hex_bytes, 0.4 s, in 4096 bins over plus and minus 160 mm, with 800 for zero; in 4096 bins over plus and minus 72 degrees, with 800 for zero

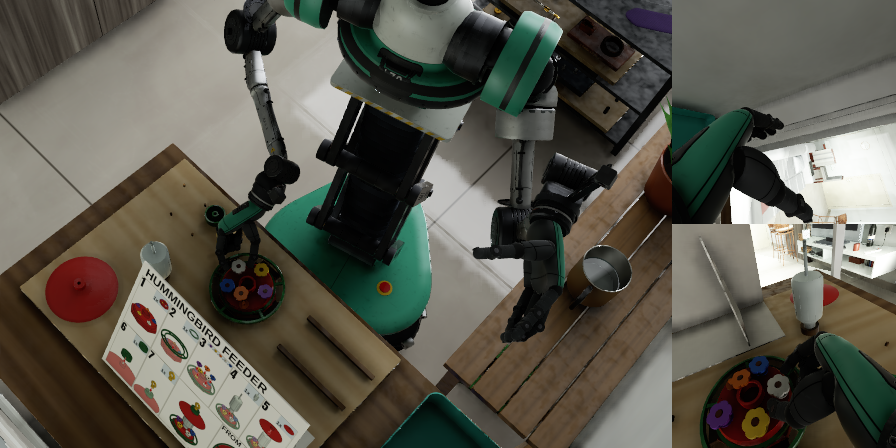R -53 1558 663, 9 70 -71, -99 1 -12, 22, tips 15 21 124, 16 72 126, 7 44 66, -10 41 59, -21 40 53. L 313 955 378, -87 -10 -48, -43 -31 85, 96, tips 15 12 123, 21 -106 124, 4 -106 125, -13 -107 122, -28 -104 102. Base. Camera 1628, 9 89 44, 100 -10 0

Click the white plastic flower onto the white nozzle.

8317FF7D580080E800C668008008008008008007FD7F58468027FC81180C7F981C800800800800800800000800800800800800800800800800800800800800800800800800800
